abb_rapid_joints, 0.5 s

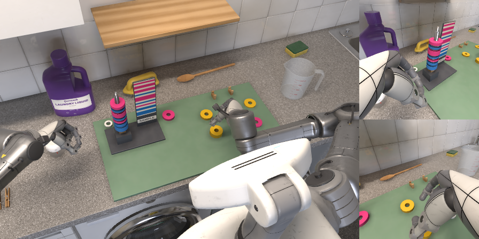R joints 44 65 -68 137 13 -94 149, 587 -247 118, 49 31 -82, 56 -83 3, 23, tips 15 23 123, 17 78 123, 7 47 80, -11 44 71. L joints 56 82 -57 117 106 -38 28, 595 240 185, -23 -53 -82, -92 40 0, 0, tips 18 -43 122, 20 -56 123, 7 -47 73, -10 -44 65. Torso joints 792. Camera -78 221 1054, 57 -28 -77, -41 -91 3
T_ROB_R: MoveAbsJ [44.5,64.9,-68.3,137.4,12.5,-93.9,149.1], vmax, fine, tool0;
T_ROB_R: g_MoveTo 22.6;
T_ROB_R: Set_thumb [15.2,23.4,122.5];
T_ROB_R: Set_index [17.0,77.8,123.5];
T_ROB_R: Set_middle [6.6,46.5,80.2];
T_ROB_R: Set_ring [-10.7,43.7,71.3];
T_ROB_L: MoveAbsJ [55.7,81.7,-56.5,117.1,105.7,-37.6,28.1], vmax, fine, tool0;
T_ROB_L: g_MoveTo 0.0;
T_ROB_L: Set_thumb [18.4,-42.8,121.5];
T_ROB_L: Set_index [20.4,-55.7,123.2];
T_ROB_L: Set_middle [7.2,-47.0,73.4];
T_ROB_L: Set_ring [-10.5,-44.3,65.4];
Set_torso [791.7];

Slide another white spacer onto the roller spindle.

T_ROB_R: MoveAbsJ [31.4,76.5,-66.5,134.6,6.6,-81.5,155.7], vmax, fine, tool0;
T_ROB_R: Set_thumb [15.0,23.5,122.5];
T_ROB_R: Set_index [17.0,78.1,123.4];
T_ROB_R: Set_middle [6.6,46.7,79.7];
T_ROB_R: Set_ring [-10.7,43.7,71.4];
T_ROB_L: MoveAbsJ [55.7,81.5,-56.6,116.9,105.7,-37.7,28.1], vmax, fine, tool0;
T_ROB_L: g_MoveTo 0.6;
T_ROB_L: Set_thumb [18.4,-43.8,121.6];
T_ROB_L: Set_index [20.0,-53.3,122.2];
T_ROB_L: Set_middle [7.1,-47.0,74.1];
T_ROB_L: Set_ring [-10.5,-44.4,66.0];
